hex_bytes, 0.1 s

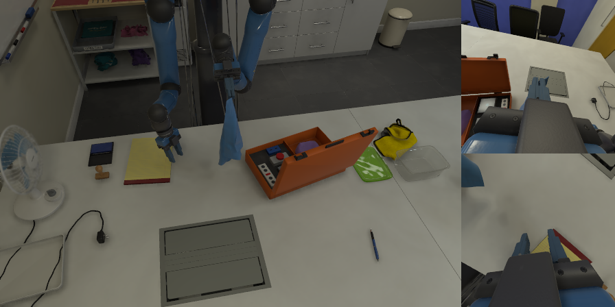R -242 1032 930, 21 97 -15, -58 0 -81, 39. L -1 705 930, 16 41 -90, -99 0 -17, 2. Base. Camera 1182, 0 74 67, 100 0 0

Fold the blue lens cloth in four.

80080080080080080094E800800800800800800FFD800800800
